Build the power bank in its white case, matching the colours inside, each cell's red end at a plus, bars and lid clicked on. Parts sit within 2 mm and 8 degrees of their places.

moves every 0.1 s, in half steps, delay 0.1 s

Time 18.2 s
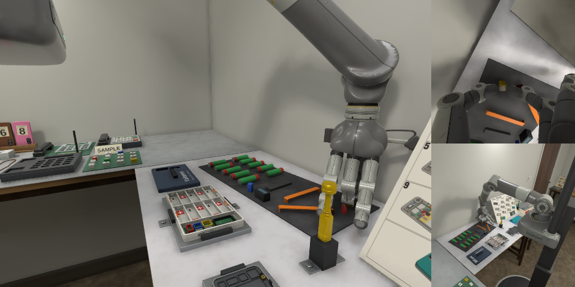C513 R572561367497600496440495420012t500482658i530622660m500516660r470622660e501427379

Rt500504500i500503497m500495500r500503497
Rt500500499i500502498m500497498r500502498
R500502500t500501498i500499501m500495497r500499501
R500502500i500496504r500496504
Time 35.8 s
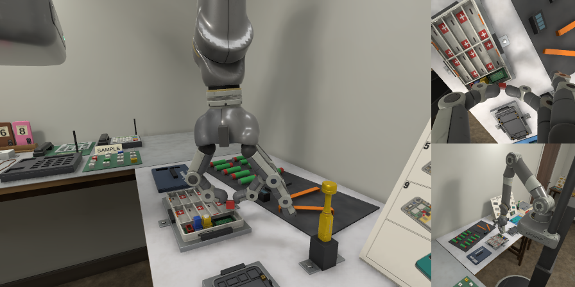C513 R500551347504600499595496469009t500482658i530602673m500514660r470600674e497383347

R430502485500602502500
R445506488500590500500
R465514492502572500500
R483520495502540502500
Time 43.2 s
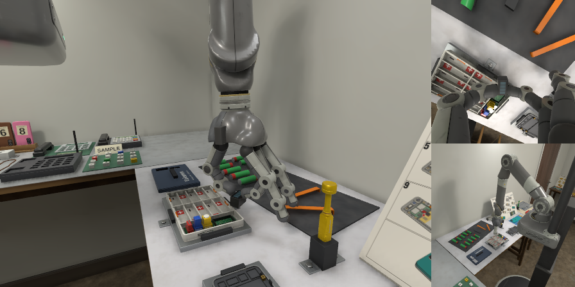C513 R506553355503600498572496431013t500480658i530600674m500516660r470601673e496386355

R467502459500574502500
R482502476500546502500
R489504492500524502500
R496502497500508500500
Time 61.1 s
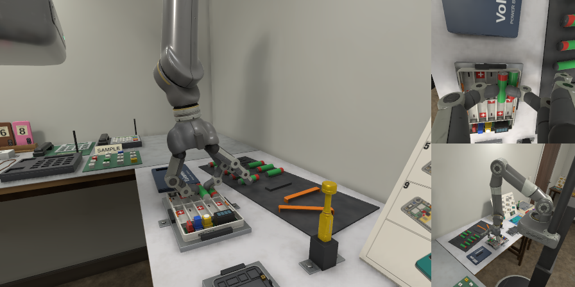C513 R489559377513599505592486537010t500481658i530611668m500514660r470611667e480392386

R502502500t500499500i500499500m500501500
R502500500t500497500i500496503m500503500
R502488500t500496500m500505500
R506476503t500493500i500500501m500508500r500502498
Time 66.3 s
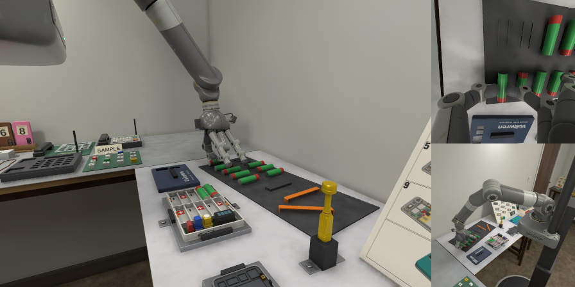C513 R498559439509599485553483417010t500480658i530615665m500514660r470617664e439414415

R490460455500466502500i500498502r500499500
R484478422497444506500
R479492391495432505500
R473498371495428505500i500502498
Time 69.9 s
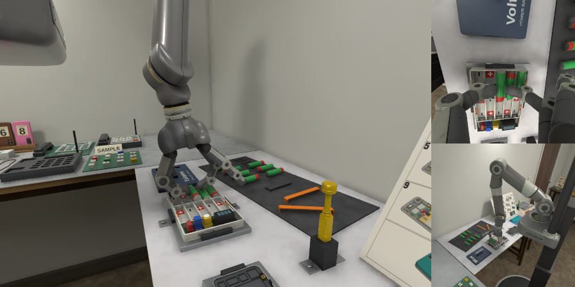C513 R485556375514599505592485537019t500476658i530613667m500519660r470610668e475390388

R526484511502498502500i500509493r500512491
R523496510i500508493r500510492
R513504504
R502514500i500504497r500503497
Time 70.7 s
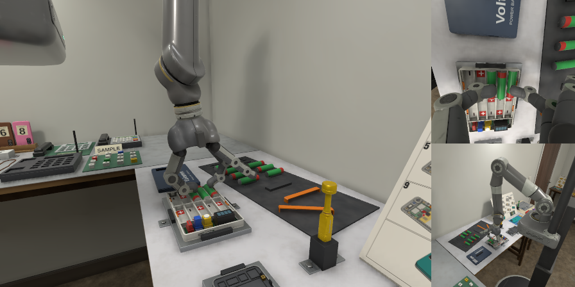C513 R489558377512599505592487538022t500477655i530622659m500522660r470623659e479392386

R504512503t500497503i500504496r500502498
Rt500497504
Rt500496505
Rt500496506
R504502503t500495506
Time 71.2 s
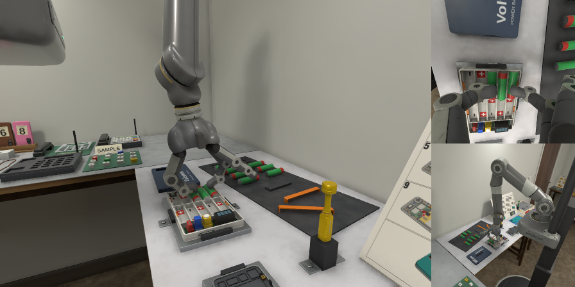C513 R489558377512599505592487538021t500478655i530622659m500522660r470625657e479392385

R504494503501502496500t500494507
R505482507500510498500
R505472519500520498500
R510478545500542498500t500500499
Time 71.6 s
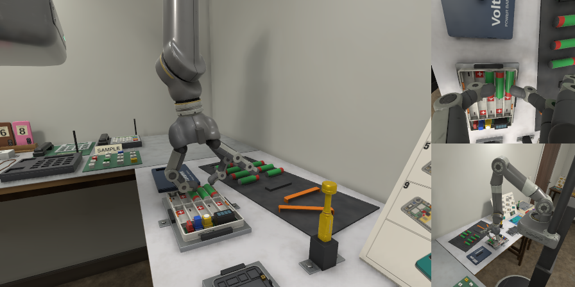C513 R490554379513599504594486530027t500472661i530622659m500522660r470625657e476388385

R517490574500564498500t500502497
R524498600498574498500t500503497
R529500619498578498500
R530500625498578498500
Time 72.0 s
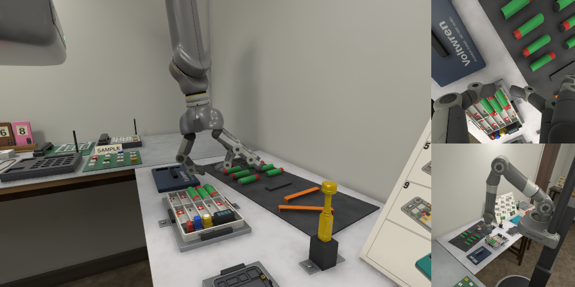C513 R496553399514599496596485476024t500475658i530622659m500522660r470625657e463389395

R532498628499578496500e411552573
R529500617499576496500e423562563
R524504600500572498500e439570554
R516518570500556498500e467566539
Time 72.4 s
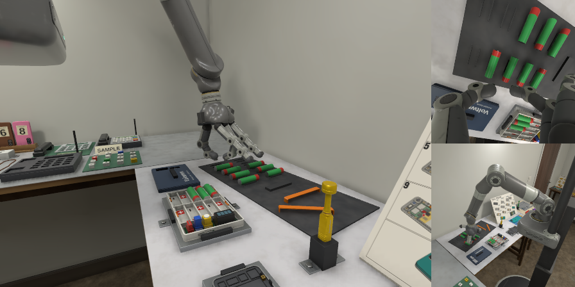C513 R502553425511599487566483426024t500475658i530622659m500522660r470625657e446403410

R509530540500538498500i500504496e489556524
R506530513500520498500e499540514
R504520501e501520506
R500510498
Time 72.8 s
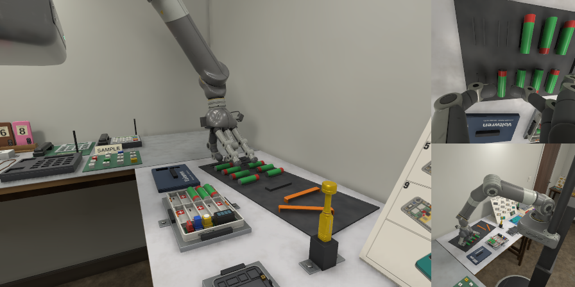C513 R504559431509598485550482415024t500475658i530622659m500522660r470625657e445412414

hold
hold
hold
R500504498t500505500i500503497m500495500
R502510498
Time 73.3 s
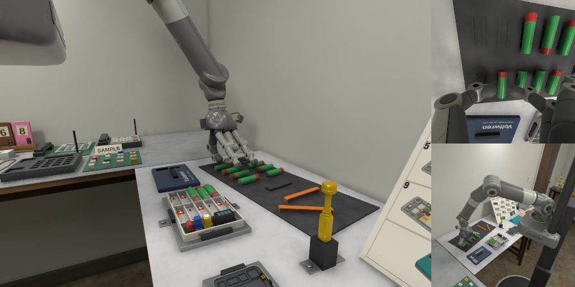C513 R503560431509598485551483416024t500475658i530622659m500522660r470625657e445412414

R502516498m500495500
R500516500t500504500i500503497m500495500
Rt500503500m500495500
Rt500503500m500495500
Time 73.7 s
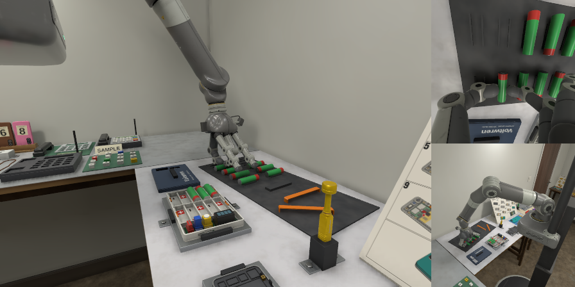C513 R504563430509598485551482416012t500481658i530621660m500516660r470625657e446415414

R500500498t500499500m500499500
Rt500501498i500502498m500497498r500497502
Ri500499500r500494505
R500498500t500503498i500499501m500497498r500493506
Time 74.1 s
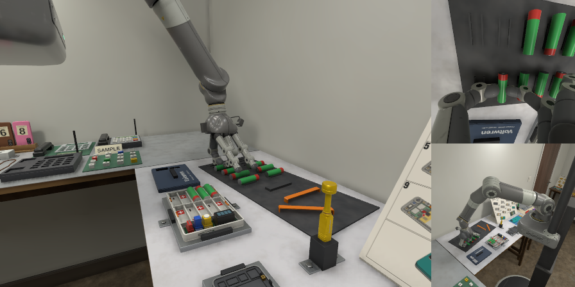C513 R504563430509598485551483416011t500481658i530620661m500514660r470623658e446414414

R500492500i500499501r500494505
R500480498r500492506
R497464493500494500500
R492452486502484500500
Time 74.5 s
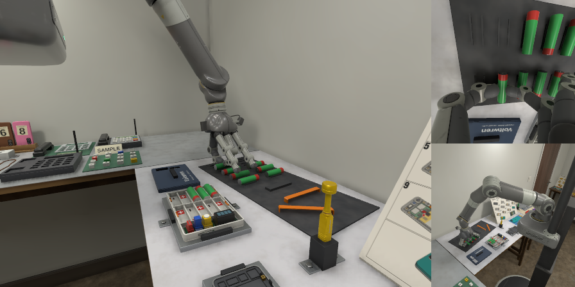C513 R504560430510598485551483416011t500481658i530617663m500515660r470614665e445410413

R481462458502462498500
R471482426503442496500t500502499i500499501r500498501
R459494403504434499500
R453498388506432499500
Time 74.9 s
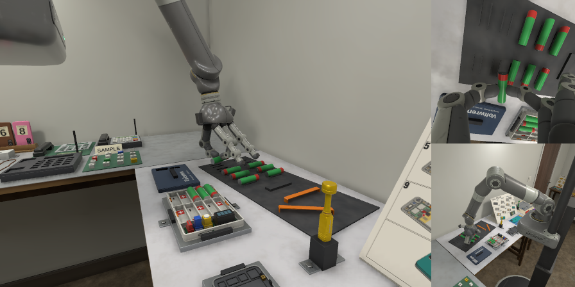C513 R498553418515599492577483438011t500481658i530617664m500515660r470611667e450394404

R456500386506434499500
R455500390506436501500
R455500390506436501500
R453500388506430503500e583498436
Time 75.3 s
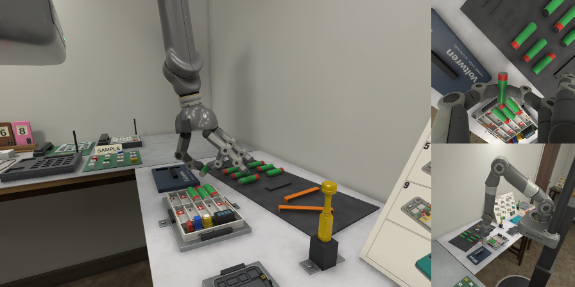C513 R488553394517598505597484484010t500481658i530617664m500515660r470610668e471386388

R457502399506432503500
R469506425505442505500
R482512454503458505500
R494516479502480502500
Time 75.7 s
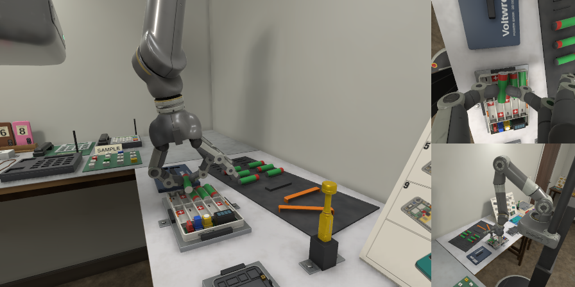C513 R479554374510598516594486531010t500481658i530617664m500515660r470610668e484390379

R499514494
R500508500
hold
hold
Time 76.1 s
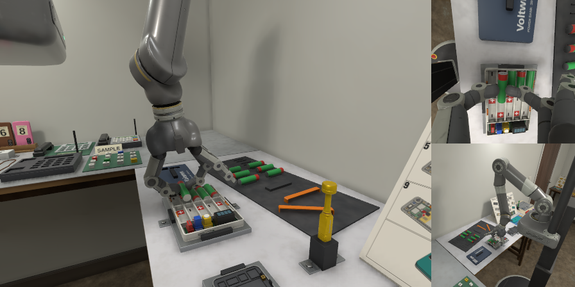C513 R479556373508598517593486535010t500481658i530617664m500515660r470610668e485392379

R502504500
R502510500498500500500
R502510498492500497500
R502506498489500494500
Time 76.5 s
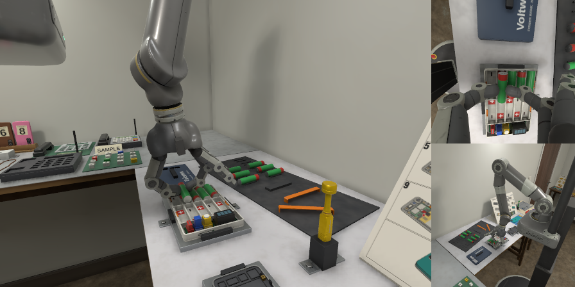C513 R479558373509598515593486535010t500481658i530617664m500515660r470610668e484394382

R500506500487500494500
R498506502485500493500
hold
R500502502496500499500
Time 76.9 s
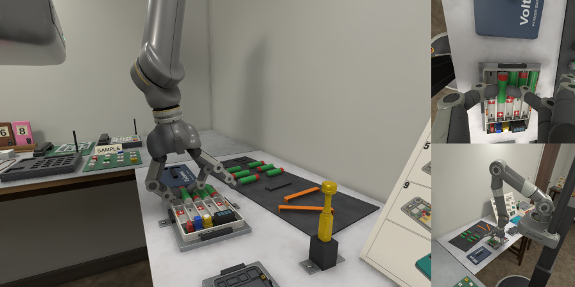C513 R479559373513599506592486537011t500481658i530617664m500515660r470610668e475394391

hold
hold
Rm500497499
R502502500t500501500m500499500
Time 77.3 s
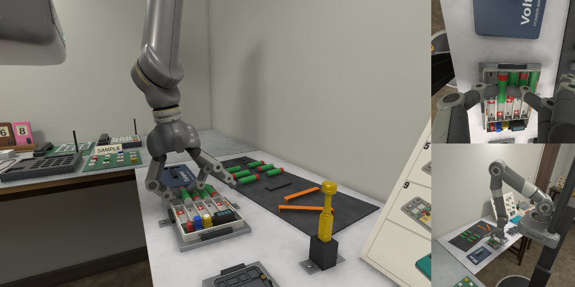C513 R479559373513599505592486537011t500481658i530617664m500515660r470610668e475394391

Rt500499500m500501500
R502500500t500498500m500502500
R504488501t500496500m500504500
R508476501t500495500m500506500
R517476507t500494500i500504497m500506500r500507495
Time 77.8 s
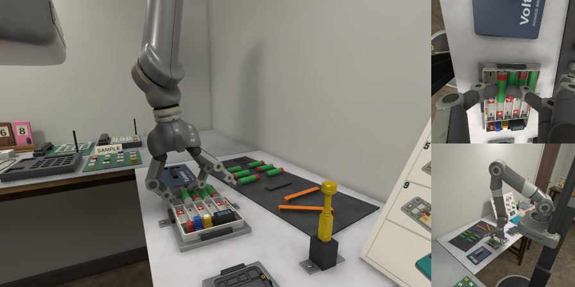C513 R480557373513599505592486537016t500478658i530617664m500517660r470610668e474391389

R526484511t500498500i500506495r500510493
R523494510i500506495r500510492
R513504506i500505495r500508494
R504514503i500503497r500505496
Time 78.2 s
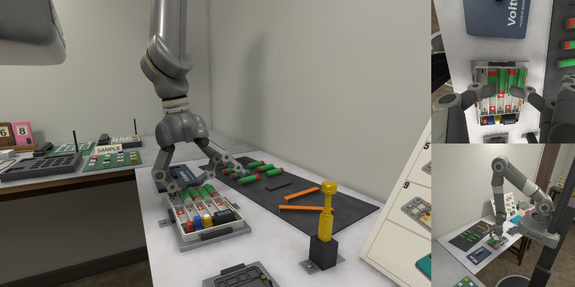C513 R484555375513599505592486537024t500475658i530622660m500522660r470620661e475389387

R500520500i500503497
R500522500r500501499
R502522500
R502516500502500498500t500498502i500505496
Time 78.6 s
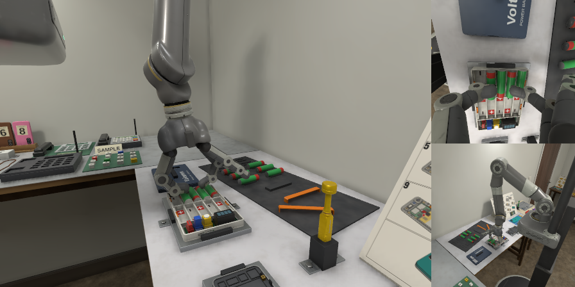C513 R484558375512599505592487537021t500477656i530621660m500522660r470624657e477392388

Rt500496504
Ri500503497
Rt500495505
Rt500494506
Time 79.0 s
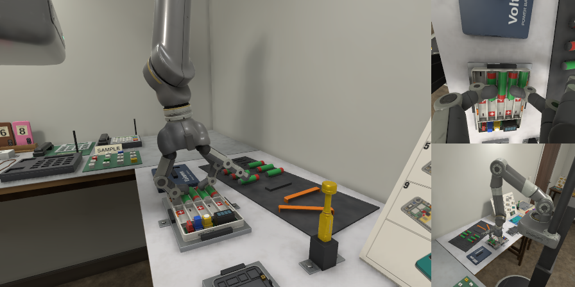C513 R484558375512599505592487537021t500478654i530625657m500522660r470624657e477392388

R504500501t500494507
R504490503500502498500t500493507
R506480511500514498500t500494506
R513472527500532498500
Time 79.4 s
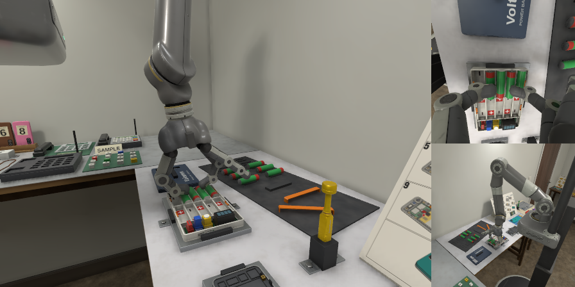C513 R485557375512599505593487535025t500474660i530625656m500522660r470624657e476389386

R530478558500558498500t500501498
R547492590501580496500t500503496
R558500614498590498500
R564500626498590498500t500502498
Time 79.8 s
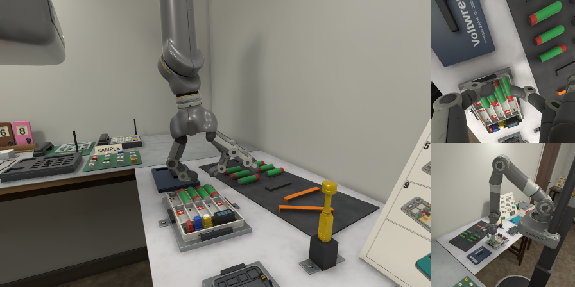C513 R492553387515599500599485495026t500473660i530625656m500522660r470624657e470387389

R564500626498590498500e419554577
R558502616498588498500e430570571
R541514585498574498500
R525526553498554498500
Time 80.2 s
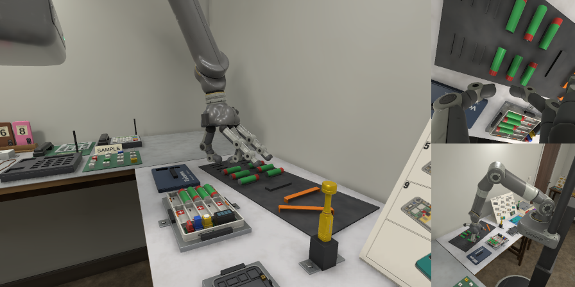C513 R507554417511599487566484427024t500475658i530625656m500522660r470624657e452403408

R514530523500528498500
R505524505502508498500
R500514498
hold
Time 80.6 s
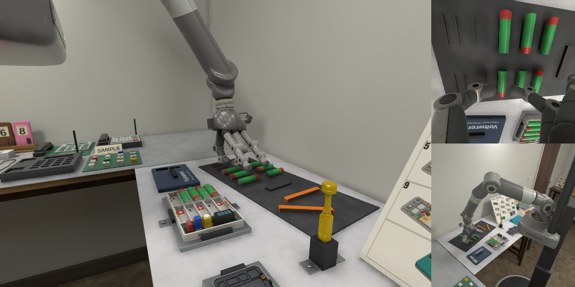C513 R509559421508599485551483415024t500475658i530625656m500522660r470624657e451410411

hold
R500498498
R500500498t500504500m500496500
R502506498t500505500m500495500
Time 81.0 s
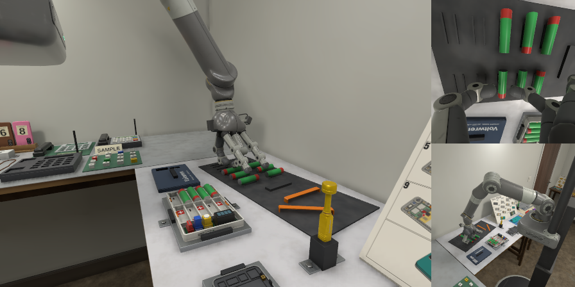C513 R509560421509599486551483416024t500475658i530625656m500522660r470624657e451409411

R502512498
R500514498t500504500m500495500
R500514498t500503500m500495500
Rt500504500m500495500
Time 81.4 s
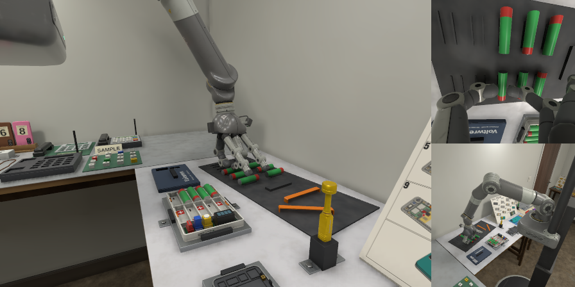C513 R509562421509599486551483416013t500480658i530625656m500516660r470624657e453412411

R500502500t500504499m500495500
Rt500500499i500499501m500498499
Rt500500499i500494505m500497498r500495504
Ri500493506r500493506
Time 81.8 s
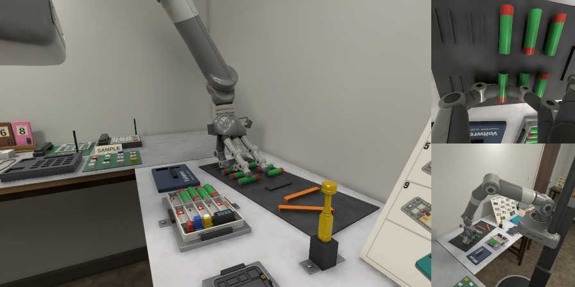C513 R509563421509599486551483416010t500481658i530625657m500514661r470624657e453412411

Rt500501499i500493506r500493506
R500492500i500492506r500492506
R500482498
R497464495500494500500t500502499i500495503m500497499r500495503
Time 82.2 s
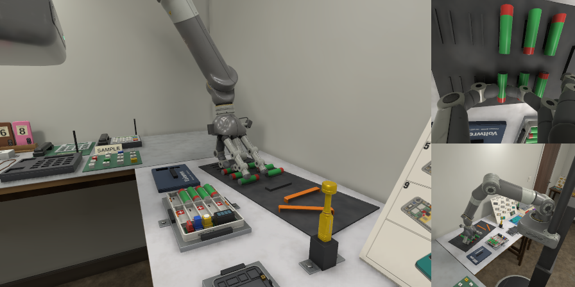C513 R509562421509599486551483416011t500480658i530615665m500514660r470615665e452410411

R490452488498484502500i500497502r500497502
R474462463497462504500
R457482437497442504500
R441492412497430506500
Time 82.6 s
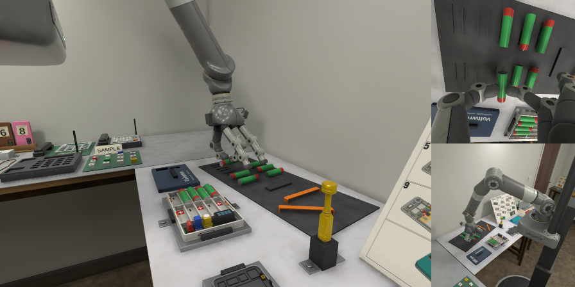C513 R505554415510599487568483429010t500480658i530612667m500514660r470612667e452398406

R428496395495426505500
R421500388493426505500
R420500390493426505500
R424500395493426505500
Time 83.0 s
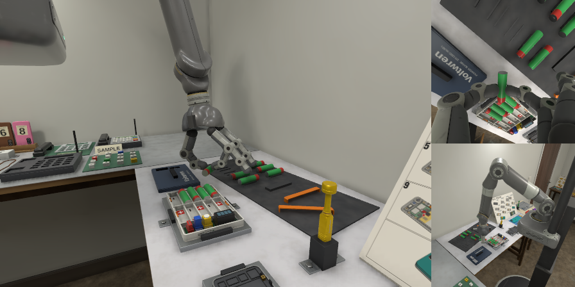C513 R489553392514598490596484479010t500480658i530611667m500514660r470611667e458388397

R431502400493428503500
R447506423493438503500
R464510451494452501500
R484514477496474499500e485528524
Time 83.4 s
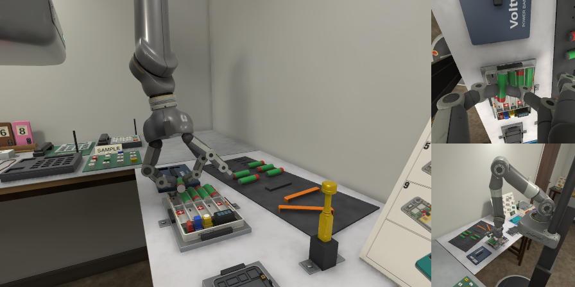C513 R475554373517598494594486531010t500480658i530611667m500514660r470611667e457390399

R496516491498492500500e492524519
R500510498
hold
R500500500500500500500
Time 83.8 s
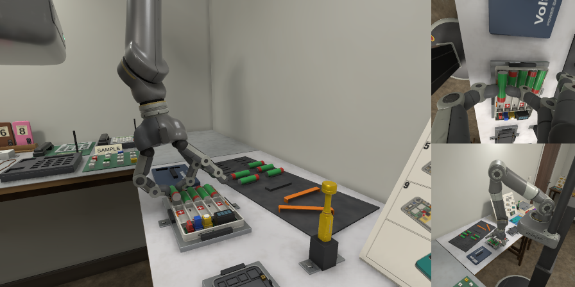C513 R474556371517598494591486538010t500480658i530611667m500514660r470611667e456393401

hold
hold
R502504500
R504508501
R502508500504498501500
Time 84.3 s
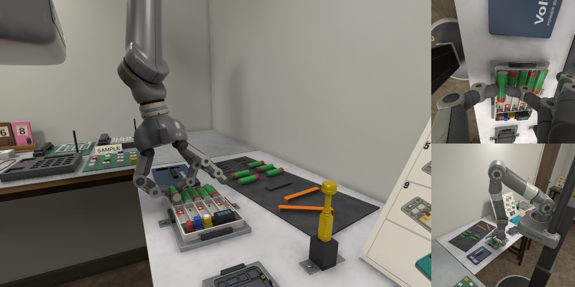C513 R474557371517598494591486538010t500480658i530611667m500514660r470611667e457394402

R500506500509498504500
R500506498513500506500
R501506496515500507500
hold
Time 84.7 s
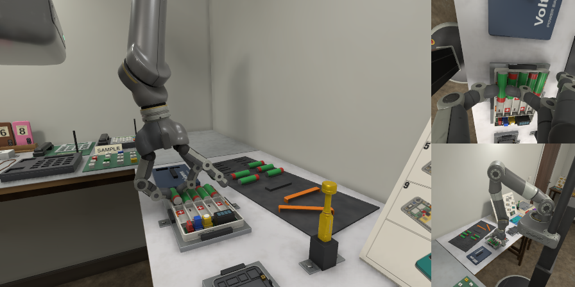C513 R474559371515599501591486538010t500480658i530611667m500514660r470611667e468396397

R500500500504500501500
hold
hold
R502500500
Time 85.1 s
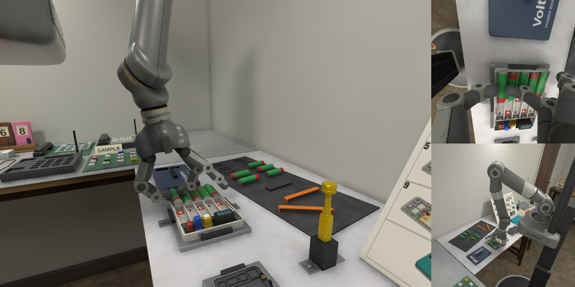C513 R474559371514599504592486538010t500480658i530611667m500514660r470611667e469396396

R502502500t500501500m500499500
Rt500499500m500501500
R502498500t500497500m500503500
R504488503t500496500m500504500
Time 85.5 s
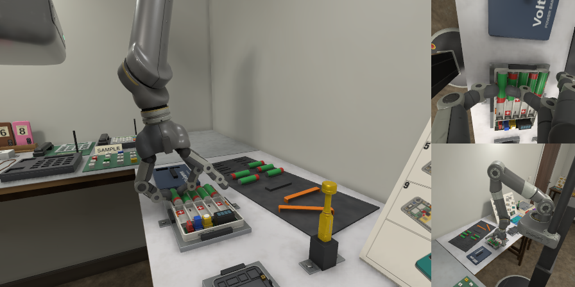C513 R474559371514599504592486538012t500479658i530611667m500515660r470611667e469396396

R508478503t500495500m500505500
R517478505502500502500i500506495m500507500r500506495
R527484509t500498500i500510493m500505500r500510493
R523494506i500510492r500510492
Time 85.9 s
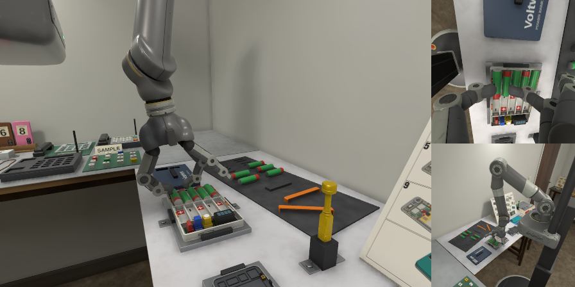C513 R478555373513599505592486538023t500475658i530616664m500521660r470616664e471390391

R511504504i500507494r500507494
R504514503i500504497r500504497
R500520500
R500522500i500502499r500502499
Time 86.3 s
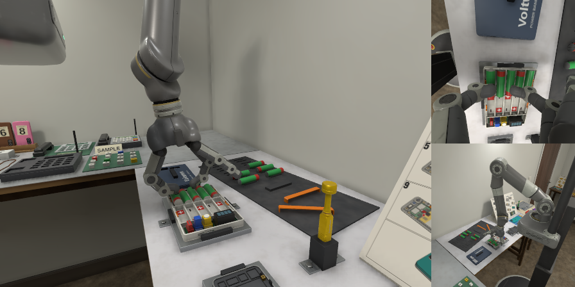C513 R479557373513599505592486538024t500475657i530624657m500522660r470624657e473392391

R500520500
R502514502t500499502
R504512503502500498500
Rt500497505
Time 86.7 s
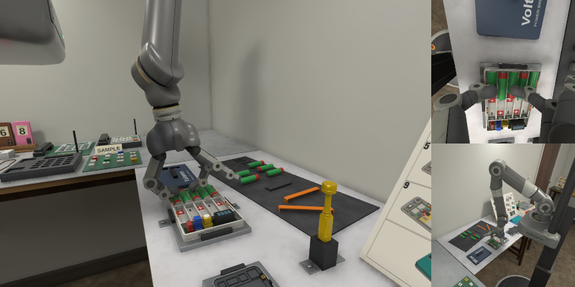C513 R479558373512599505592487538021t500478654i530623658m500522660r470623658e474394392

Rt500496505
R506510503t500496506
R506502503t500495507
R505490505500502498500
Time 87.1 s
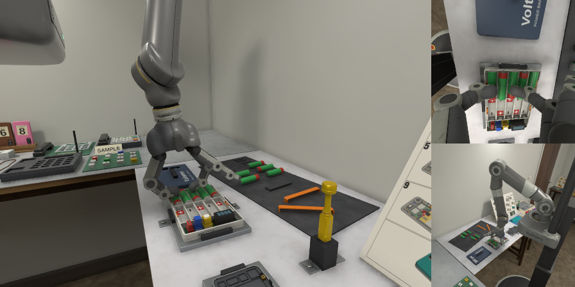C513 R479558373512599505592487538022t500477656i530623658m500522660r470623658e474393391

R510480510500510498500t500495506
R516472521500520498500
R536478545500538498500t500501498i500502498
R558492572500554498500
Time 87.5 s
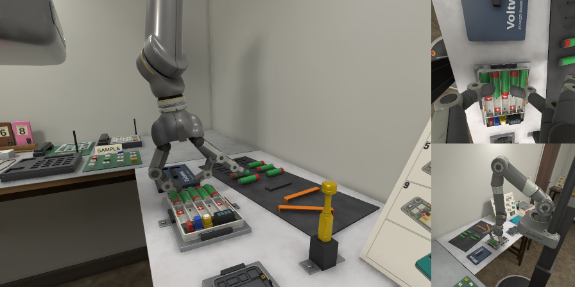C513 R484553378514599503597486521026t500473662i530623658m500522660r470623658e471387388

R576500593500560498500t500503497
R585500605500560498500t500501498
R588498608500560498500
R588498608498560498500
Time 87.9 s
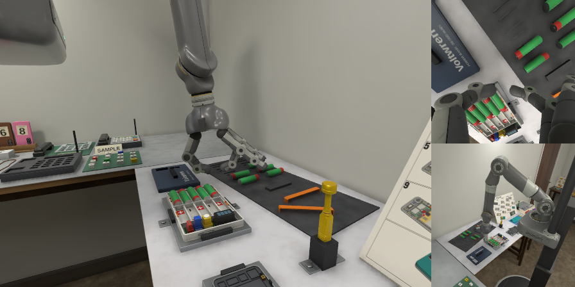C513 R503553400515599496596485475024t500475658i530623659m500522660r470623658e467390393

R588500608498562498500e468558553
R586500607500560498500
R582500598500558498500
R575500591498556498500
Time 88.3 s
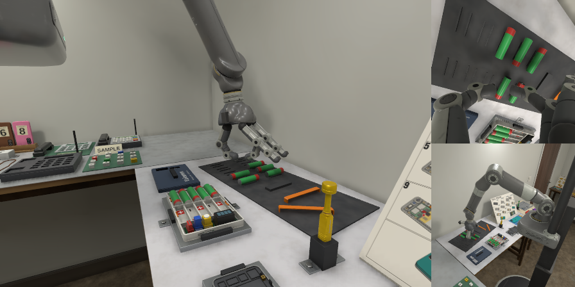C513 R522553423511599489573484433024t500475658i530623659m500522660r470623658e462405404

R555514569498548498500
R534526545501536496500
R519528520502520498500
R507522505502506498500
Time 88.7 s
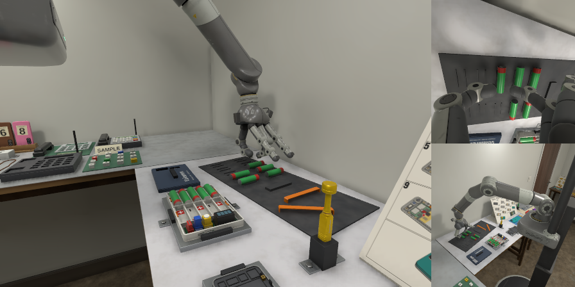C513 R531558434508598485551483416024t500475658i530623659m500522660r470623658e463421409

R500514500
hold
hold
R500500498
